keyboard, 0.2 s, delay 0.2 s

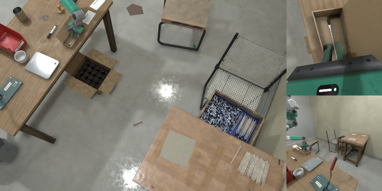R -566 1648 1092, -38 90 -22, -87 -26 43, 15. Base. Camera 1867, 0 94 34, 100 0 0

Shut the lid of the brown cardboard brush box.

> d2 r12 s1
